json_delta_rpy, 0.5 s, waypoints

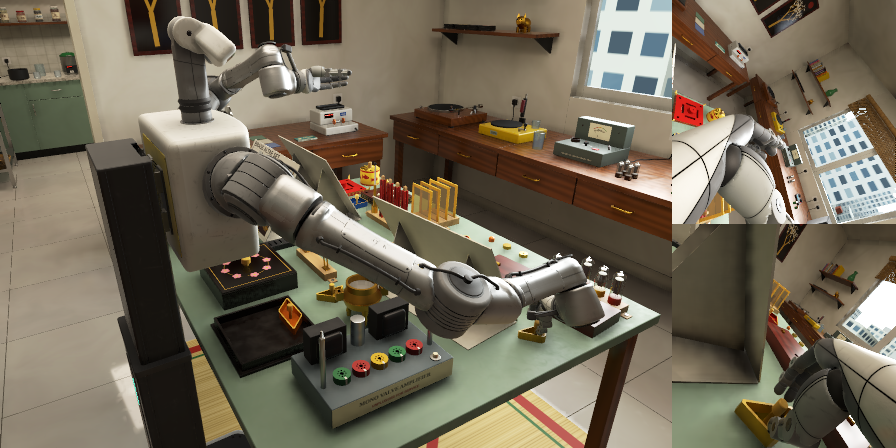R 715 -385 46, 18 26 -95, 55 77 31, 27, tips 15 29 134, 25 72 135, 7 72 135, -11 73 131. L 566 284 585, 90 -42 8, -43 -88 23, 104, tips 9 10 133, 25 -112 135, 7 -113 135, -11 -113 131. Base. Camera -220 -1030 784, 45 79 -41, 87 -50 -2

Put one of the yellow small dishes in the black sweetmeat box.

{"right": {"position": {"x": 0.0, "y": -0.1, "z": 0.0}, "grip": 0.10, "thumb": {"thumb_x": 1.6, "thumb_y": 7.8, "thumb_z": 0.0}, "index": {"index_x": 0.0, "index_y": -9.5, "index_z": 0.1}, "middle": {"middle_x": 0.0, "middle_y": -9.3, "middle_z": 0.1}, "ring": {"ring_x": 0.0, "ring_y": -9.6, "ring_z": 0.0}}, "left": {"position": {"x": 0.1, "y": -0.2, "z": 0.0}, "rotation": {"roll": 0.1, "pitch": 0.1, "yaw": 0.0}, "middle": {"middle_x": 0.0, "middle_y": 0.1, "middle_z": 0.0}}, "base": {"forward": -0.1, "left": 0.0, "turn_left": 0.0}}
